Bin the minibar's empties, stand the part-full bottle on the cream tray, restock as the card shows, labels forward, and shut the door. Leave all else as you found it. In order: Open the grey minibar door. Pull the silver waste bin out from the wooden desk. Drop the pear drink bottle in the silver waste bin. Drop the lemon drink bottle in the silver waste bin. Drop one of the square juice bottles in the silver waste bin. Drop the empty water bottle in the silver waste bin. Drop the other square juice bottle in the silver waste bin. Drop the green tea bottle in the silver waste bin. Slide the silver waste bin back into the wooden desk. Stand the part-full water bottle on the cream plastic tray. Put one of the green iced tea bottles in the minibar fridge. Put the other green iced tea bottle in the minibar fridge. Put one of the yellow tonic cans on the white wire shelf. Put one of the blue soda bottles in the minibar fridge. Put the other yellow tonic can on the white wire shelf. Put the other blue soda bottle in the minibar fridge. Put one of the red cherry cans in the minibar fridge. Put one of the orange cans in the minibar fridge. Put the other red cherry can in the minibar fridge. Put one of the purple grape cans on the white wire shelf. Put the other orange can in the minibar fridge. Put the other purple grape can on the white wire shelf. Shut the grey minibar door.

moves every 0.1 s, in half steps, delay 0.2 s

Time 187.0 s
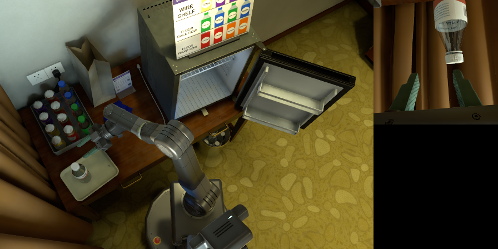C567 R413835354432555452558500418047e508745333

R485502604543458457500
R481522609541452463500
R477544609537448472500
R475554597530450482500
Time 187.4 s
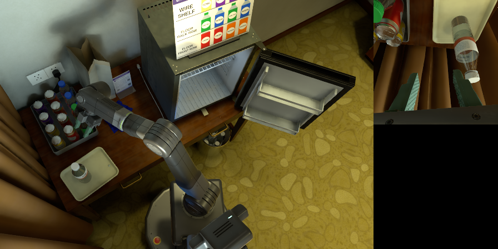C567 R410833376468587461579501438047e492755341

R480548574523460489500
R488534548515472493500
R495518521508486496500
R499508504
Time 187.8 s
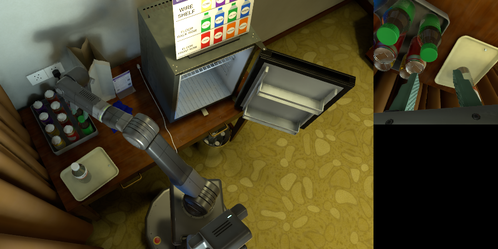C567 R405842396490596474594500466047e478770349

hold
hold
hold
hold
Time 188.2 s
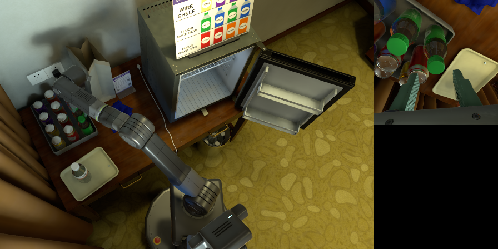C567 R405844398492597476595500469047e477771350

hold
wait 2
R500518493
R499538487
R498550486
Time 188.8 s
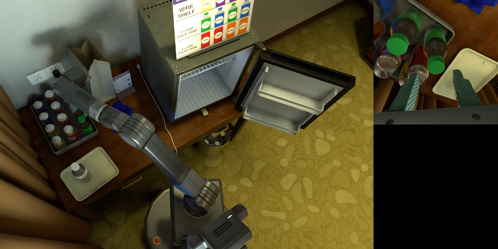C567 R405845397492597476595500469047e477771350

R499550487
R501544488
R501534491
R502518494
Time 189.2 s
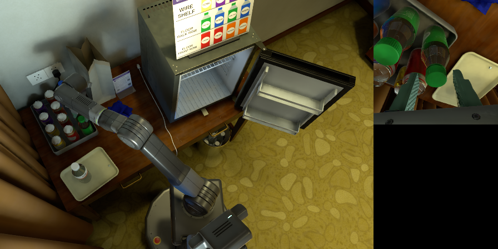C567 R404856395492597476595500469047e475773349

hold
hold
hold
hold
hold
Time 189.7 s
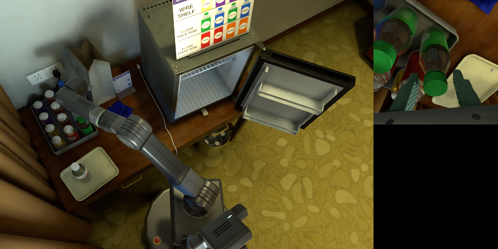C567 R404859394492597476595500469047e475773349

hold
R503496500
hold
hold
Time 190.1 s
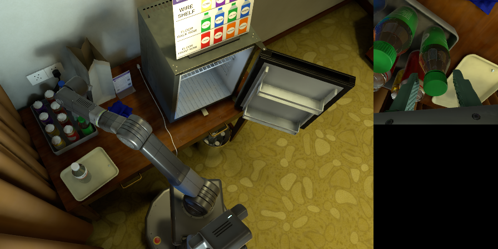C567 R404859394492597476595500469047e475773349

R501498498
hold
R501498498499498502475
hold
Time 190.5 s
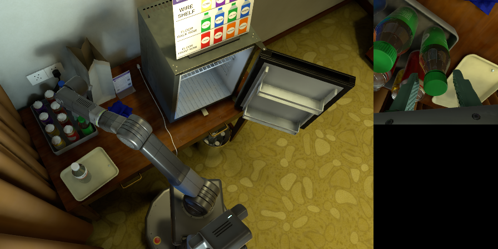C567 R404859394492597476595500469047e475773349

R503498500500500500500
hold
hold
hold
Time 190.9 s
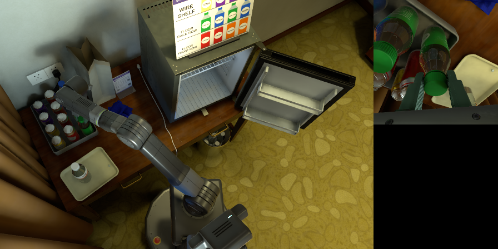C567 R404859394492597475595500470029e475774350

hold
hold
R502476497
R502452497
R507430497502502501500
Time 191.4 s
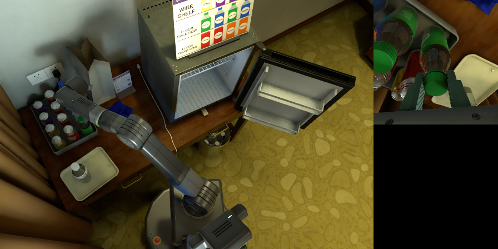C567 R404858394493597475595500470029e475773349

R515424496502508501500
R541438490500522500500
R574462482499540502500
R605478476499556502500
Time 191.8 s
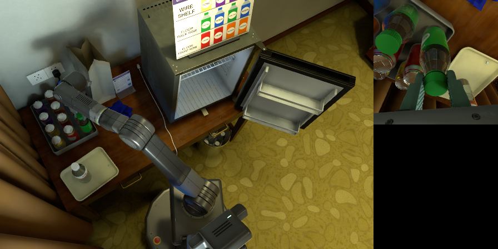C567 R406845394491597476594500465029e481766346

R623484472500564500500
R628488471498568499500
R627490470498568499500
R628492475498568499500
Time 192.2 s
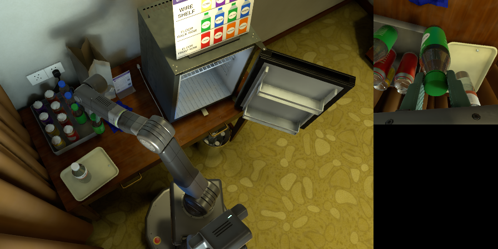C567 R429841389481596482571501429029e504748336

R630494479498568499500
R632496486498566499500
R633500492501564498500
R633506503501562498500
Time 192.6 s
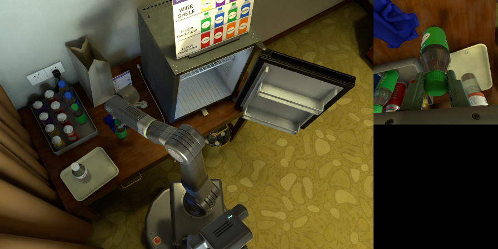C567 R457840384474596493526500403029e526738323

R633512513498560499500
R630518524498556499500
R628524534498550499500
R624528544498546499500
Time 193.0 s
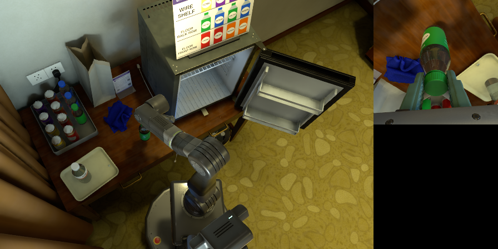C567 R485842385474596505480500402029e540735313

R622532550500544497500
R618532552500542497500
R608532548500538497500
R581534538501528498500
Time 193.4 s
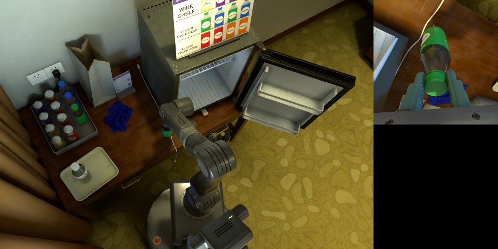C567 R512849394477596514448500415029e541735316

R551536524500518500500
R524530512
R507522505
R500510500501500498500
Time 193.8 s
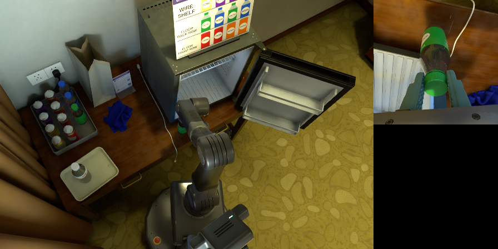C567 R527857401480596517432499426029e541736324

hold
R500498500500500500500
hold
R500498500500500500535
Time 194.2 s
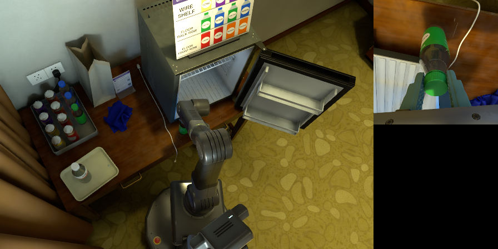C567 R527859401481597518432500426029e540736326

hold
hold
hold
R501498498
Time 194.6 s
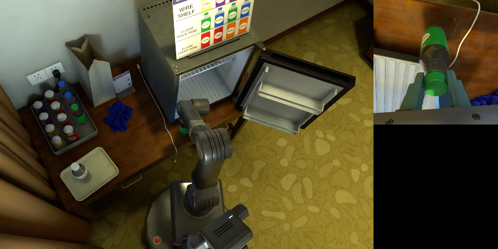C567 R527859401481597518432500426029e540737326

hold
hold
hold
hold
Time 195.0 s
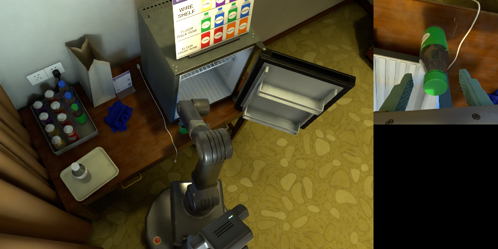C567 R527859401481597518432500426064e540736325

hold
R498502499
hold
hold
R500498500
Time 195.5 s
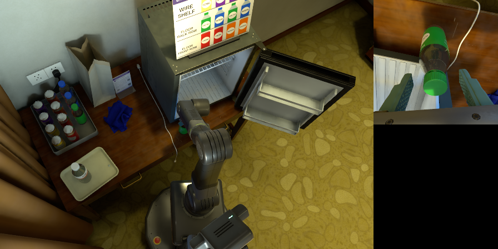C567 R527860401481597518432500426064e540737326

hold
R500500500500498503500
R497500500507492510500
R496502502518488520500
R496502502522484528500
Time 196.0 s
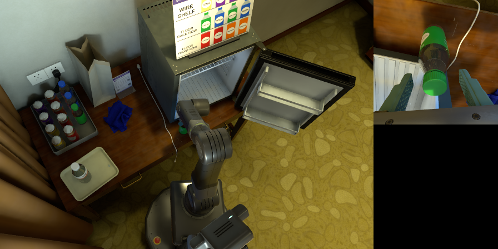C567 R527860401479596518433500425064e541737326

R496502502524480532500
R494502501523478533500
R494502501520478534500
R493504500521476537500
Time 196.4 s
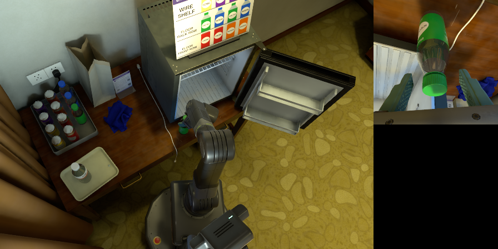C567 R526860402457585529444500417064e544737328

R493506500522472542500
R493516500521464547500
R494528498520456548500
R495546494513452544500
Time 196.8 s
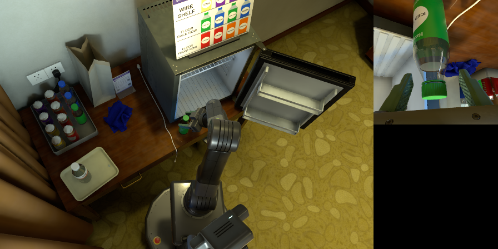C567 R525862402429564529461499408064e554743346

R497556490507452535500
R499550492503460524500
R499534492501472513500
R497516493501484506500
